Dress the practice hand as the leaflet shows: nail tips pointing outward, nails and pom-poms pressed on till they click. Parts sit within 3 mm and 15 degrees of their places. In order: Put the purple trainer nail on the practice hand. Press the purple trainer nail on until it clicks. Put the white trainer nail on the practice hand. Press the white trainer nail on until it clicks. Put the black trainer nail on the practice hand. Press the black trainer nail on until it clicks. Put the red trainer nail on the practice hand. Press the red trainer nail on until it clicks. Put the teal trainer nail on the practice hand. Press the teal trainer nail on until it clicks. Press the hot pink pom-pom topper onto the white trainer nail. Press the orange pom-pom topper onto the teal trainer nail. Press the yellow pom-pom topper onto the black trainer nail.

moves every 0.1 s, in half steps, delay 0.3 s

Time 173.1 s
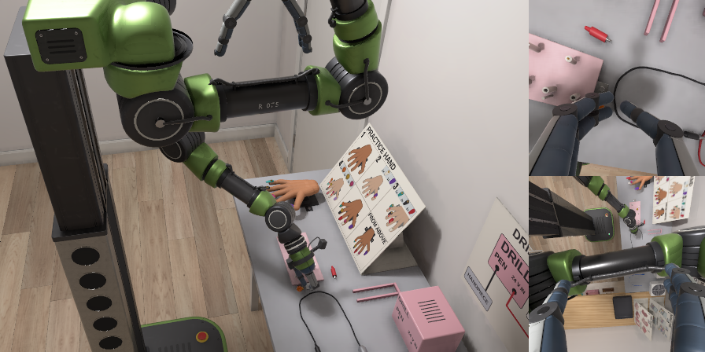C540 R502595453500600500598500520126t500425646i512574647m488574647e545620465 L540794482525597504544492411008t500513644i512487645m488488645e451706535

L484506507517480511500
L489502504509488508500m500493503
L493500502505494504500
hold
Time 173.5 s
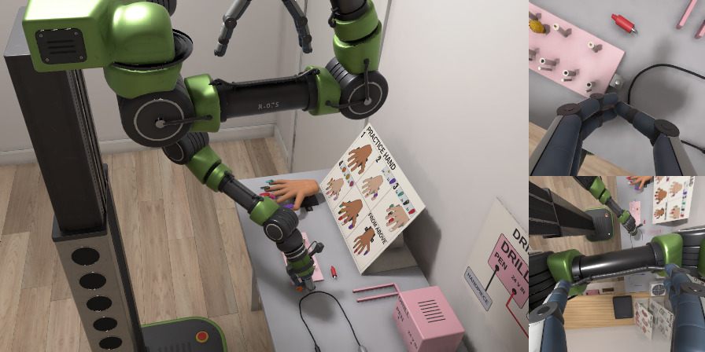C540 R502595453500600500598500520126t500425646i512574647m488574647e545620465 L536796484514597519556508418000t500506641i512493644m488493644e453705532

hold
hold
hold
hold
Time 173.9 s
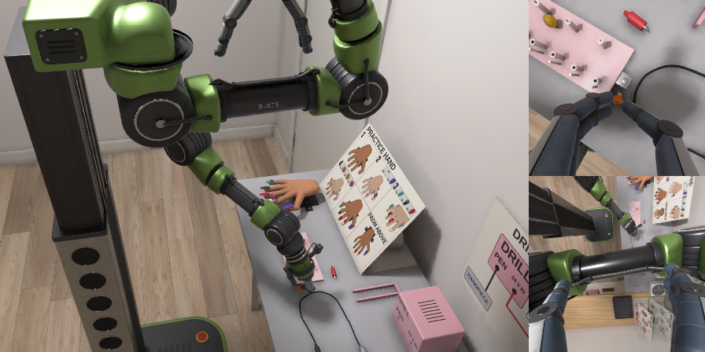C540 R502595453500600500598500520126t500425646i512574647m488574647e545620465 L535796484510596524560514422011t500515645i512487647m488486647e455705530

L500504497
L501510496
L501518496
L498522499
L498522499
L497518500
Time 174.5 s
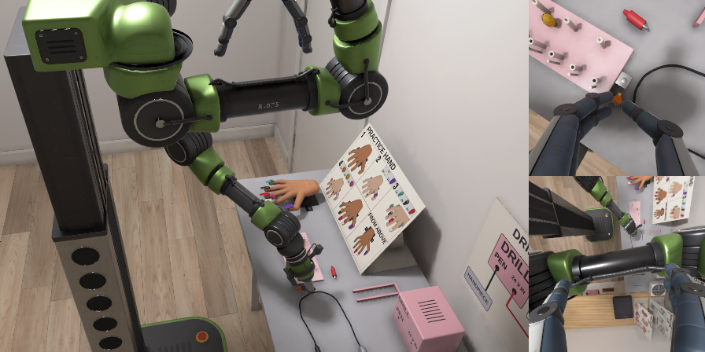C540 R502595453500600500598500520126t500425646i512574647m488574647e545620465 L535797484510596524560514422011t500515645i512487647m488486647e455704530

L499512502
L499508502
hold
hold
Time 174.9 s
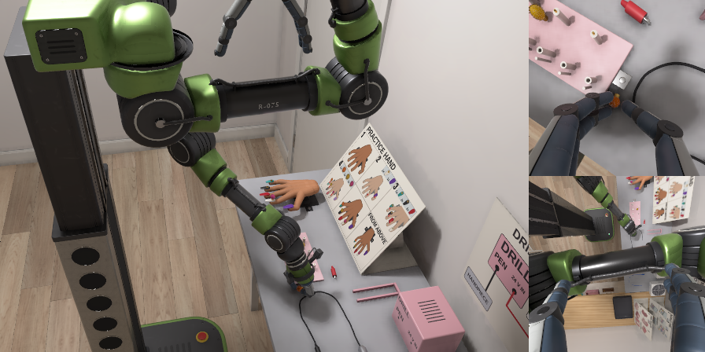C540 R502595453500600500598500520126t500425646i512574647m488574647e545620465 L536801484509596525560514422011t500515645i512487647m488486647e458703528

L497500500502500501500
Lt500496500i500505500m500505500
hold
Lt500496500i500505500m500505500
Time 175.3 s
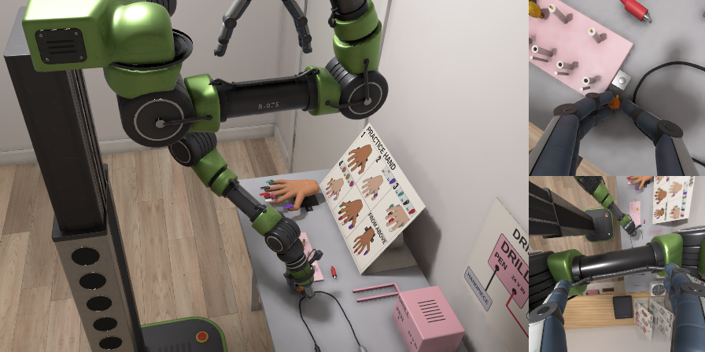C540 R502595453500600500598500520126t500425646i512574647m488574647e545620465 L536802484510596524560514422011t500514645i512487647m488486647e458703528

Lt500501500i500500499m500505500
Lt500499499i500502499m500501499
Lt500498499i500503499m500501499
hold
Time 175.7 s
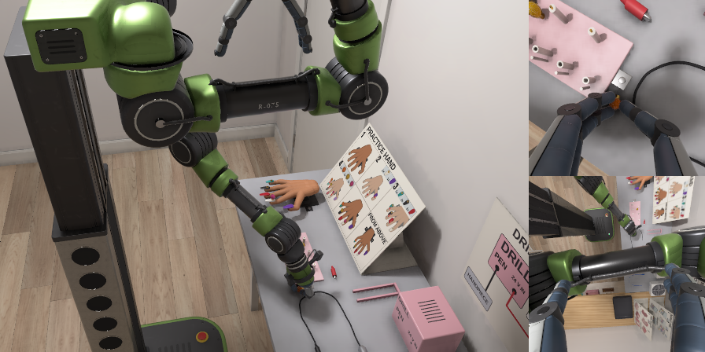C540 R502595453500600500598500520126t500425646i512574647m488574647e545620465 L536802483509596525560515422004t500512646i512490647m488490647e459703527

Li500502500
hold
hold
L496500499500506500500
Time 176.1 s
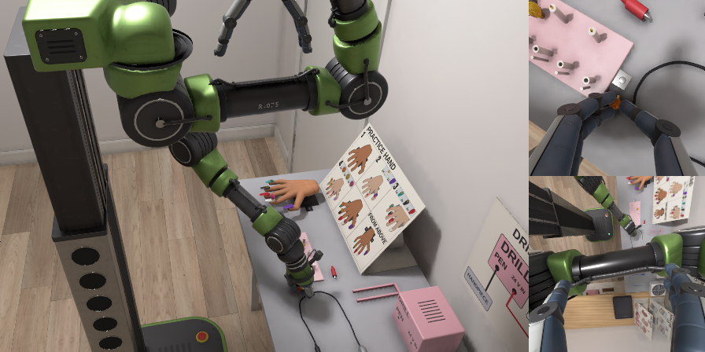C540 R502595453500600500598500520126t500425646i512574647m488574647e545620465 L536802484509596525560515422004t500512645i512490647m488491646e459703527

L491500495498514499500
L486500491498520499500
L482500490500526500500
L482500490500526500500
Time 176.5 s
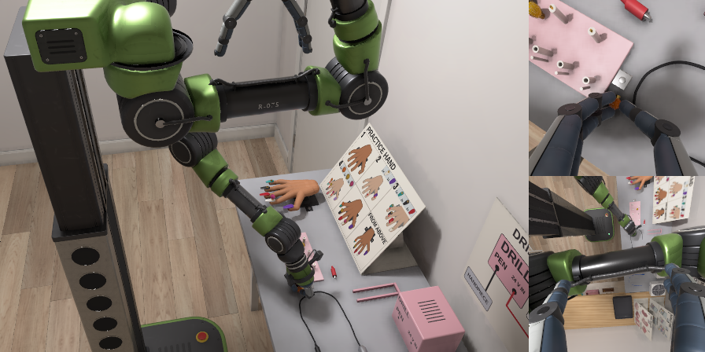C540 R502595453500600500598500520126t500425646i512574647m488574647e545620465 L535802483509596525560515421004t500511645i512490647m488491647e459703527

L482500490500526500500
L485500493500522500500
L488500493500516500500t500499500
L491500495500510500500i500501500
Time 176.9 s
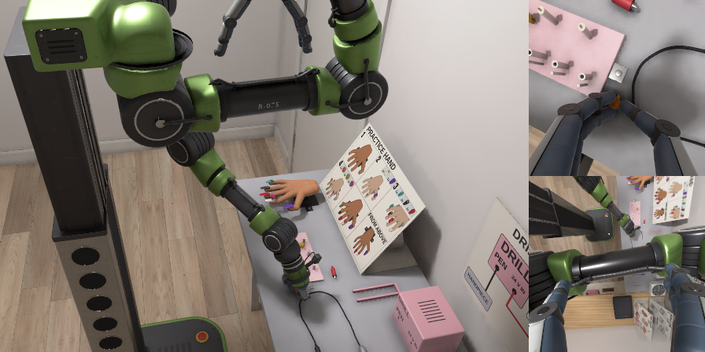C540 R502595453500600500598500520126t500425646i512574647m488574647e545620465 L533802482513596523548515414004t500511645i512490647m488491646e456704529

L494500498t500501500i500499500m500499500
Lt500503500i500498500m500497500
Lt500504500i500496500m500495500
Lt500503500
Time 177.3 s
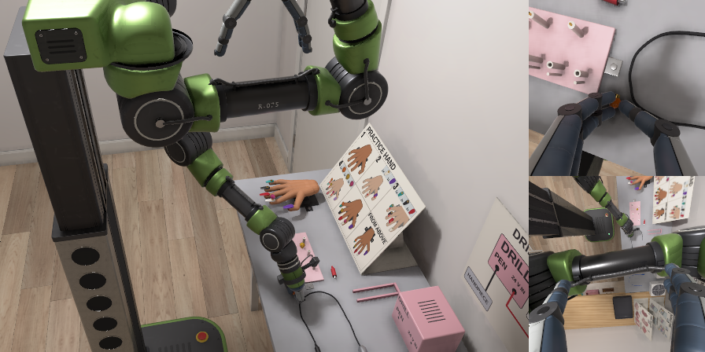C540 R502595453500600500598500520126t500425646i512574647m488574647e545620465 L532802481516596522538515409004t500511645i512490647m488491646e455704529

Lt500501500
Lt500501500
L499498502
L499492502497498500500
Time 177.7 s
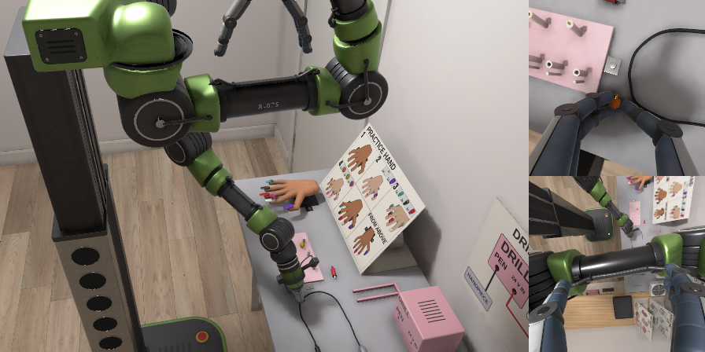C540 R502595453500600500598500520126t500425646i512574647m488574647e545620465 L531802480516596522538515409010t500514645i512486647m488487646e455704530

L497484503495496503500
L501482506486490507500m500499500
L501482508480486512500
L503484513474482515500t500501500
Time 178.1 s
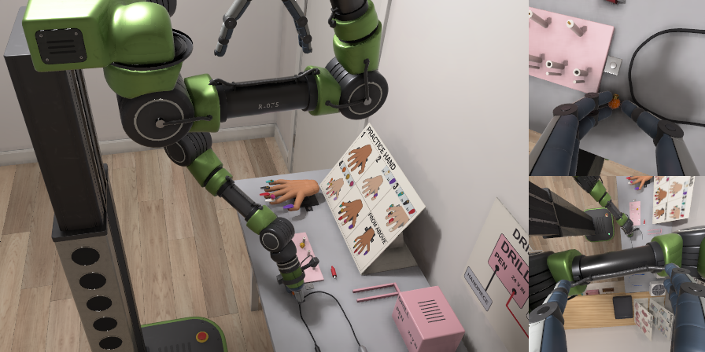C540 R502595453500600500598500520126t500425646i512574647m488574647e545620465 L531802480515596522538514409011t500514645i512485647m488486646e455704530

L501486511473480517500
L501488511476482514500
L501490508481486510500
L499494504489492507500
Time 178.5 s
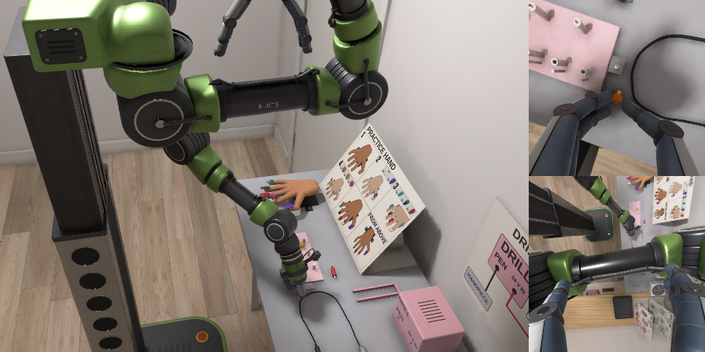C540 R502595453500600500598500520126t500425646i512574647m488574647e545620465 L532799482507599510545506411012t500515645i512485647m488486646e453705534

hold
hold
hold
hold
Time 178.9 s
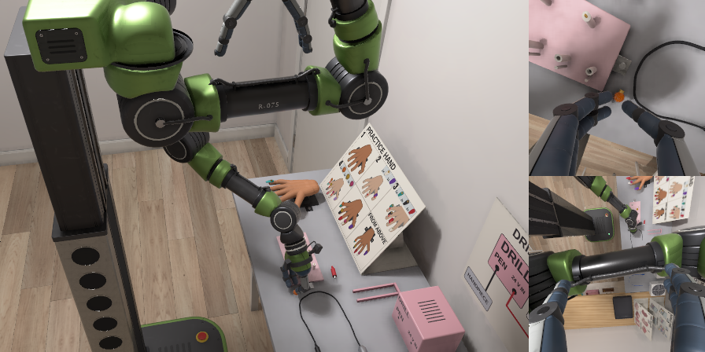C540 R502595453500600500598500520126t500425646i512574647m488574647e545620465 L532798483500600500552500414013t500516645i512485647m488485646e453706535

L499498502
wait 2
L501502498500490500500
L504504495500482500500
L505506494500482500500
L504508495
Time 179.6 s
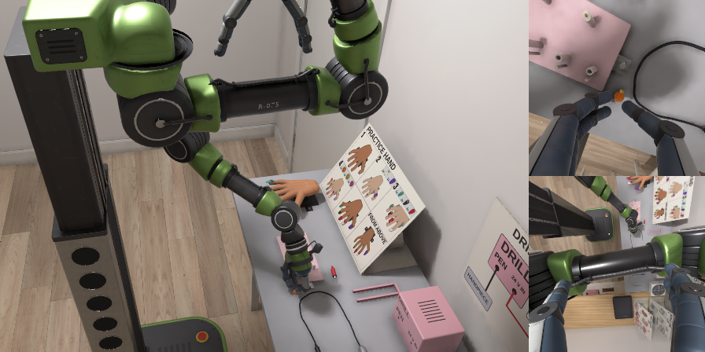C540 R502595453500600500598500520126t500425646i512574647m488574647e545620465 L532797483500600500552500415013t500516645i512485647m488485646e453706535

L501512498
L500516500
L497518500
L497516500
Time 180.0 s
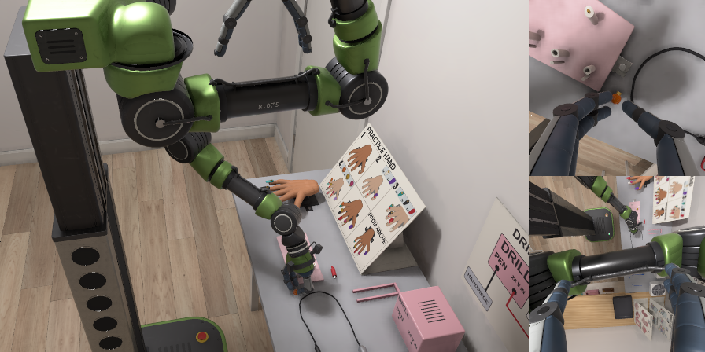C540 R502595453500600500598500520126t500425646i512574647m488574647e545620465 L533799482500600500560500420013t500516645i512485647m488485646e454705534

L497512500
L499508502
hold
Lt500500501
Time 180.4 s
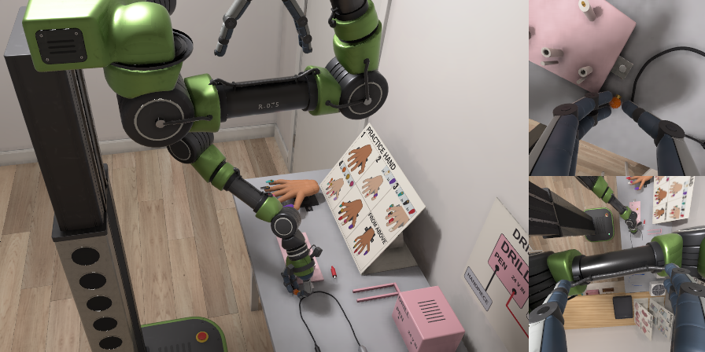C540 R502595453500600500598500520126t500425646i512574647m488574647e545620465 L533802482500600500560500420013t500516645i512485647m488485646e456704533

hold
Lt500496501i500505500m500504501
Lt500495500m500504500
Lt500494500i500506500m500505500
Lt500499500i500503500m500506500
Lt500497499i500503499m500502499
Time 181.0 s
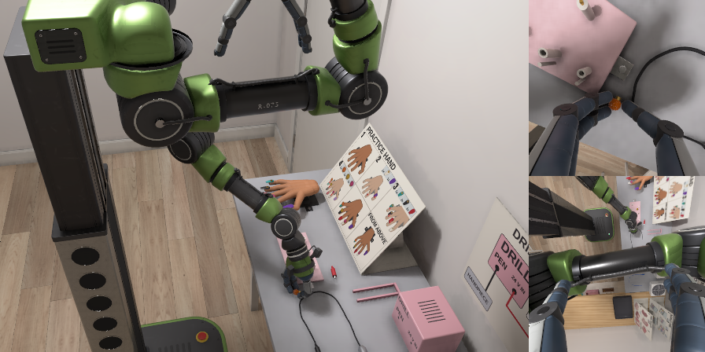C540 R502595453500600500598500520126t500425646i512574647m488574647e545620465 L533803482500600500560500420012t500515646i512486647m488486647e457704533

Lt500494497i500505498m500504498
Lt500492496i500505497m500504497
Lt500492497i500506498m500506498
hold
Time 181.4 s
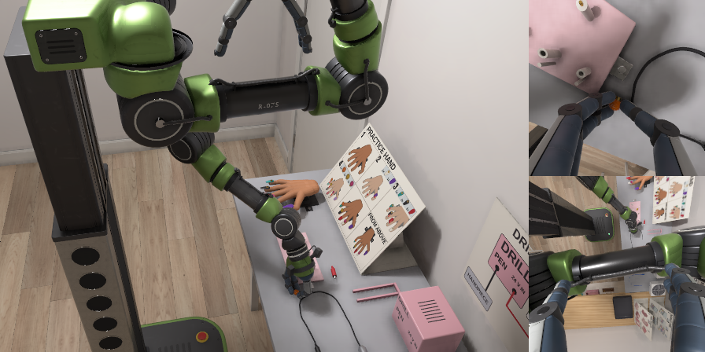C540 R502595453500600500598500520126t500425646i512574647m488574647e545620465 L533802482500600500560500420006t500513646i512490647m488489647e457704533

hold
L497490500i500506498
L497478500500502500500
L498450499506508502500
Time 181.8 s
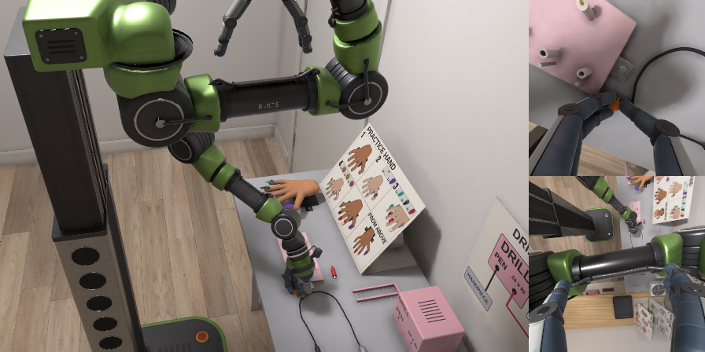C540 R502595453500600500598500520126t500425646i512574647m488574647e545620465 L533803482500600500560500420004t500511645i512490647m488489647e457704533

L497428500510516503500
L498406499515522504500
L497400503518526507500
L496410517522530508500
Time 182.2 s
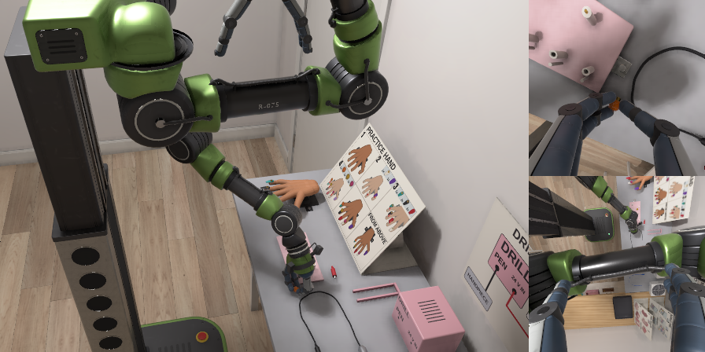C540 R502595453500600500598500520126t500425646i512574647m488574647e545620465 L533796482499600503556503417004t500511645i512490647m488489647e454705534

L494432532524532509500
L493460546525534510500
L491480555525536510500
L488494561525538510500
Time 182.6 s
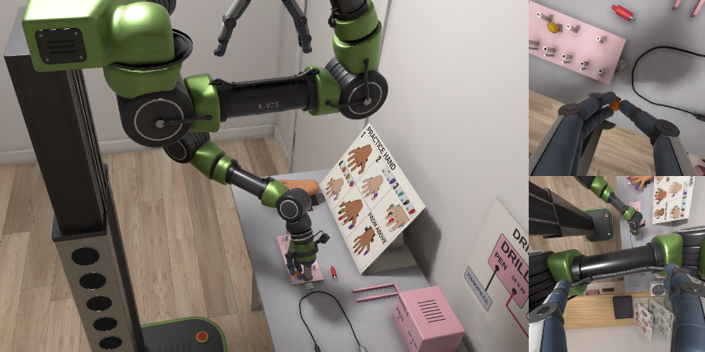C540 R502595453500600500598500520126t500425646i512574647m488574647e545620465 L533781483497599513543513411004t500511645i512490647m488489647e453705534

L486498564526538509500
L487500565526538509500
L486500567526538509500
L486500567525536510500
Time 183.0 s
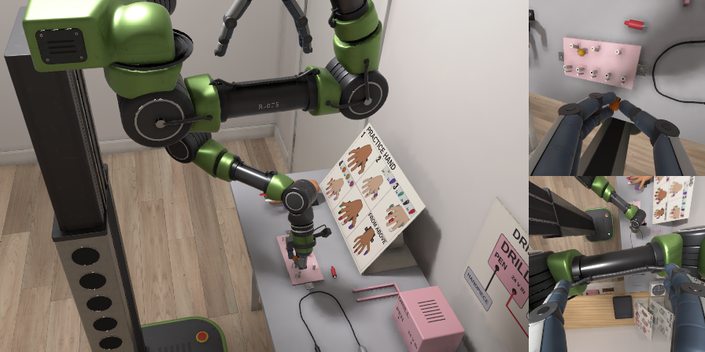C540 R502595453500600500598500520126t500425646i512574647m488574647e545620465 L531778495496595531518531407004t500511645i512490647m488489647e454705534

L487500565526536509500
L487500565526536509500
L487500565526538509500
L485500565526538509500
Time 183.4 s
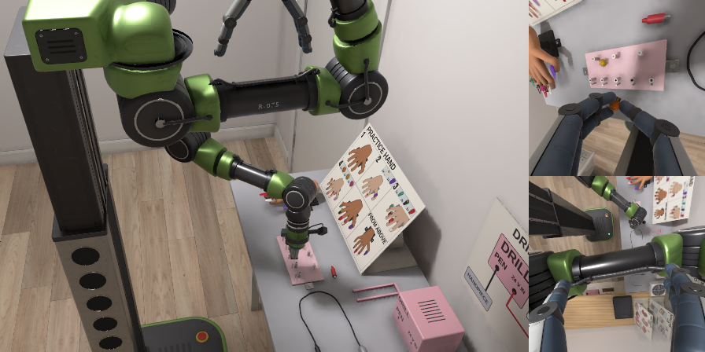C540 R502595453500600500598500520126t500425646i512574647m488574647e545620465 L529778505499590544498544410004t500511645i512490647m488489647e454705535

L485500565526538509500
L485500565528536510500
L486500567526536509500
L487500565526536509500
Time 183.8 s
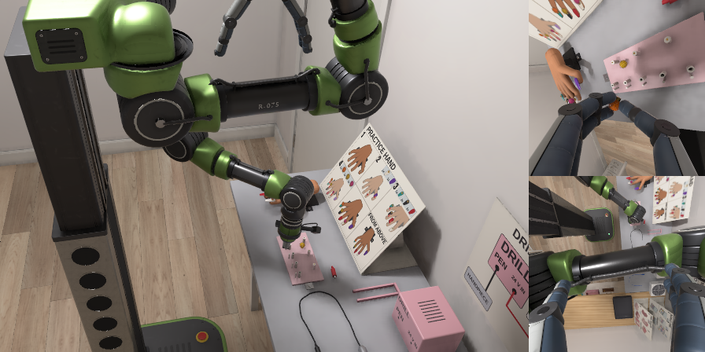C540 R502595453500600500598500520126t500425646i512574647m488574647e545620465 L527778517506582557476557421004t500511645i512490647m488489647e452706537

L485502565526538509500
L486500564526538509500
L484500562526538509500
L486500561526536509500
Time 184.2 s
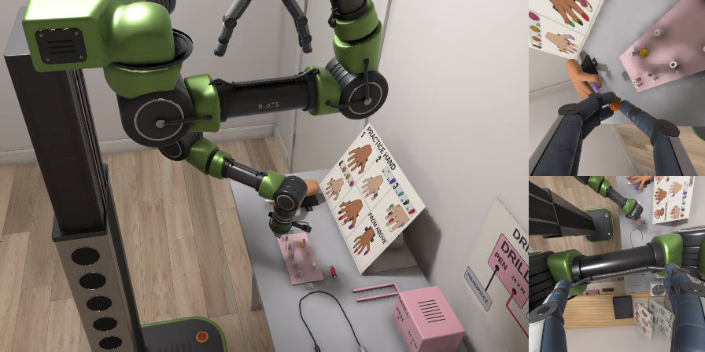C540 R502595453500600500598500520126t500425646i512574647m488574647e545620465 L525778529516573567456566439004t500511645i512490647m488489647e448707539

L486502561526536509500
L486500561526536509500
L484500562526538509500
L486500564526538509500
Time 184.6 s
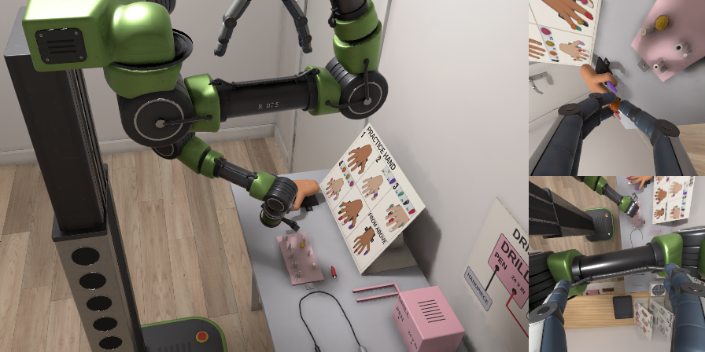C540 R502595453500600500598500520126t500425646i512574647m488574647e545620465 L523778542530562573439571465004t500511645i512490647m488489647e441708542

L486502564526538509500
L484502562526536509500
L484500562526536509500
L486500561526538509500
